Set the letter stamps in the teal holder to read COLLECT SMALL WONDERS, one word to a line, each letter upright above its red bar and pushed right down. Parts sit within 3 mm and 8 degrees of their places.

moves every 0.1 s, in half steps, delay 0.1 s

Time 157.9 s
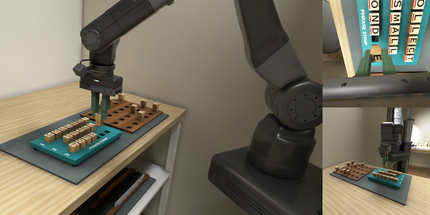C520 R465582423500600500407500538019e523455402

hold
hold
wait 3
R501498502
hold
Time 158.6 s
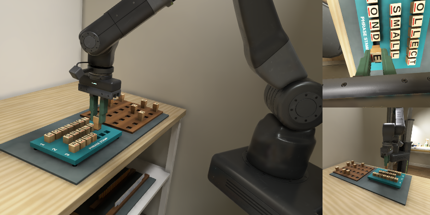C520 R464583422500600500409500541019e523455402

hold
hold
R503516501
R504530500
R504532500
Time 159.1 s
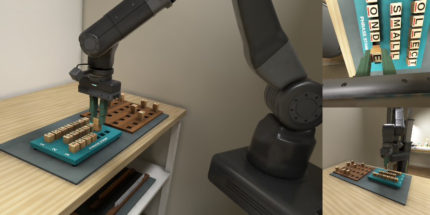C520 R464585422500600500409500541019e522456402

R503524501
R503520501
R503520501
R502520499
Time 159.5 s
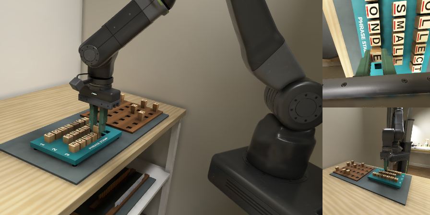C520 R464591422500600500409500541019e518459402

R502526499
R503528501
R503526501
R502520499
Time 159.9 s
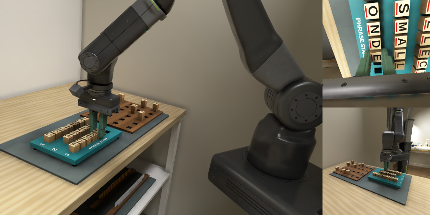C520 R464595422500600500409500541019e515461402

R502514499
hold
hold
R503508501500500500510
R503502501500500500514
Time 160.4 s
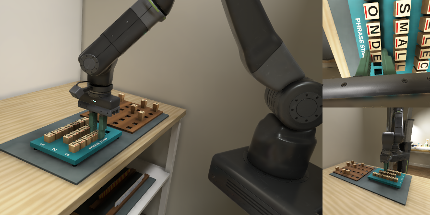C520 R464596422500600500409500541019e515462402

R502500499
hold
hold
R503492501
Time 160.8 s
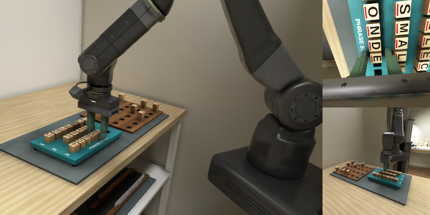C520 R464596422500600500409500541033e515462402

R503474501
R503454501
R505452504
R508462512
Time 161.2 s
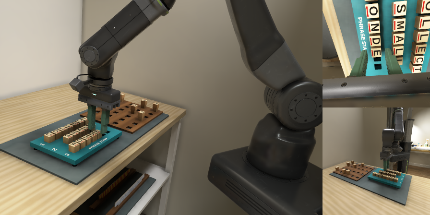C520 R464589422500600500409500541033e518459402

R519476533
R533484559
R550492589
R558496610
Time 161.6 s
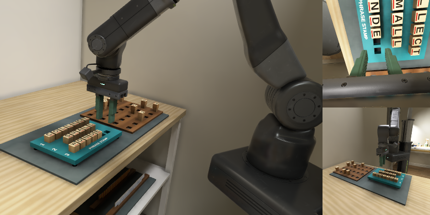C520 R469585431500600500409500540033e523455406

R563498621
R563498621
R565500620
R565500620
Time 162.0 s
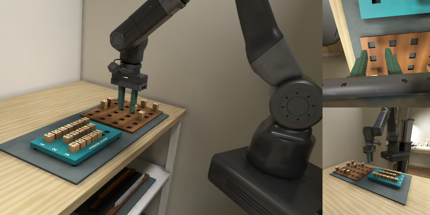C520 R483585457500600499409500541033e528454419

R566500622
R566500622
R565504620
R560510616
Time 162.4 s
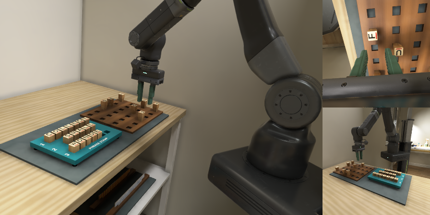C520 R496585483500600499409500541033e533455434

R551518595
R539522568
R520514535
hold
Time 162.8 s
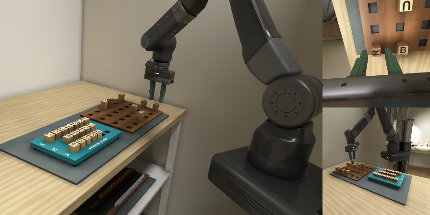C520 R506589502500600499409500541033e537460448

hold
R501500497
R501502497
R501516497
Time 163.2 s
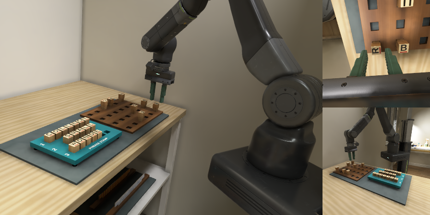C520 R506589502500600500409500541033e536461449

R501530497
R502530499
R502520499500500500467
R502508499
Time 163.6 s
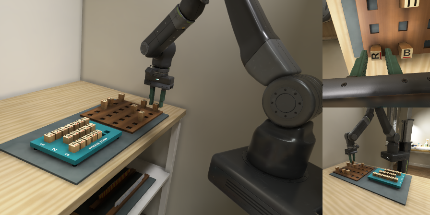C520 R506595502500600500409500541033e534464451

hold
hold
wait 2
R502496499
R502478499
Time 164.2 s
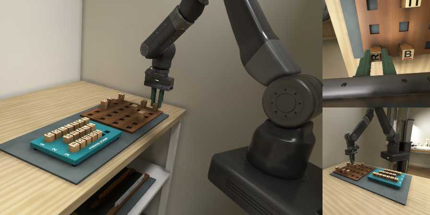C520 R506595502500600500409500541019e534465451

R502456499
R500438496500498500500
R496432490500492500500
R490444478500474500500
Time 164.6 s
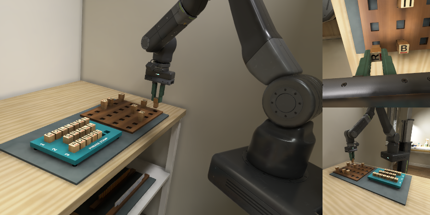C520 R506588502500600500408500540019e537460448

R484462463500456500500
R472482445500434500500
R465494430500418500500
R460500423500410500500
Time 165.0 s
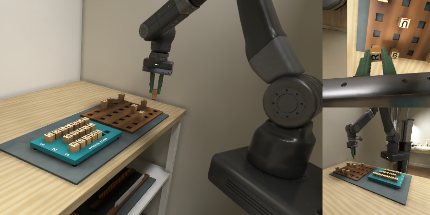C520 R502579494500600500400500509019e539455440

R460498423500408500500
R463498424500408500500
R463498424498408501500
R463500424498408501500
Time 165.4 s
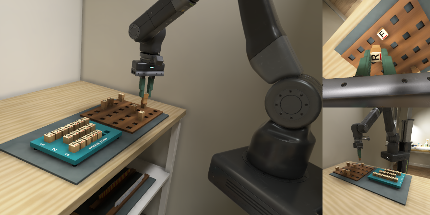C520 R493579478500600501417501444019e536453431

R462500425500408500500
R463498424500408500500
R463498424500410500500
R463498424498410501500
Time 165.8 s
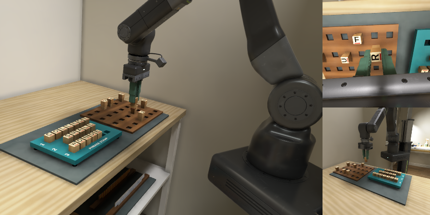C520 R485579462500600501472501404019e533452422

R463498424498408501500
R463498424498408501500
R462500425500408500500
R463504427500408500500
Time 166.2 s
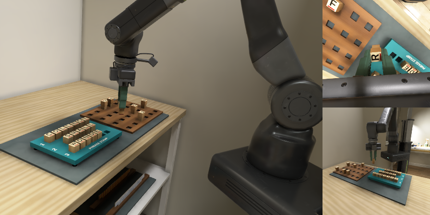C520 R476579445500600500539500408019e530451413

R465508427498412501500
R471516440498428501500
R480520458500448500500
R490514478500472500500
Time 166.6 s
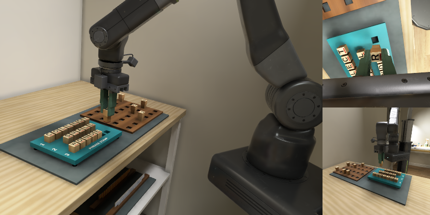C520 R468581430500600500586500448019e525453406

hold
hold
hold
R503514501
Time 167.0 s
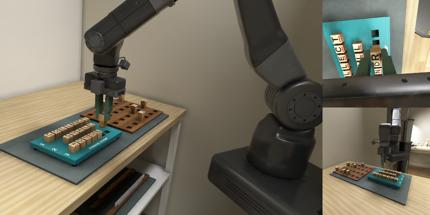C520 R467583427500600500591500459019e523455405

R503530501
R501532502
R503524501
R502520499
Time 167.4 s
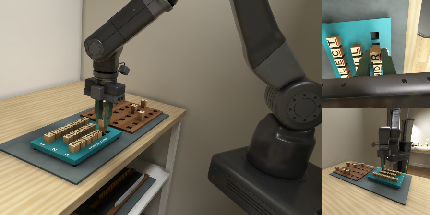C520 R467588427501600500591499459019e520457405

R502520499
R502522499
R503524501
R503526501
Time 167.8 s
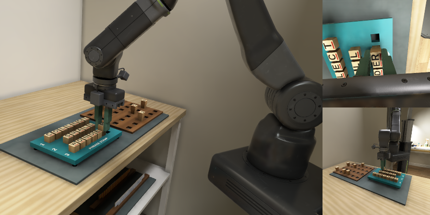C520 R467592427500600500591500459019e517459405

R503524501
R503520501
R503516501
R503516501500500500500
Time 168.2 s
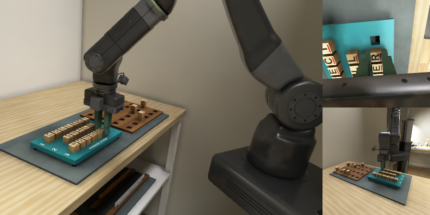C520 R467595427500600500591500459019e515461406

hold
hold
R503508501500500500510
R503500501500500500514
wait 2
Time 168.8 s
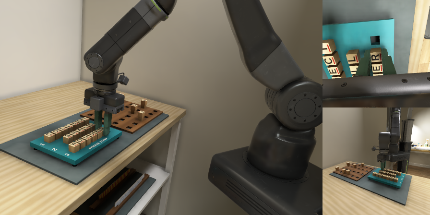C520 R467595427500600500591500459019e516461405

R502498499
R502492499
R503474501
R503458501
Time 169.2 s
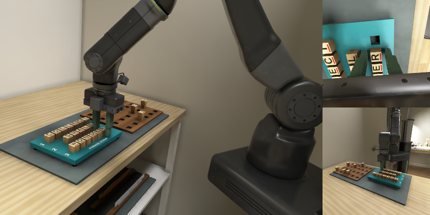C520 R467595427500600500591500459033e516461405

R503456505500502500500
R501464513500508500500
R500474538500520500500
R501482565500532500500
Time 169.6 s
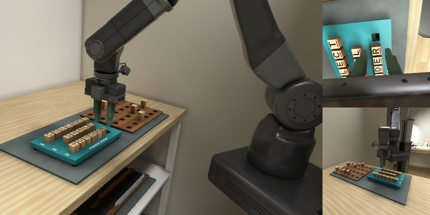C520 R467587429500600500590500457033e521457406

R503492602500548500500
R504498628500562500500
R503500638500568500500
R503500638500568500500
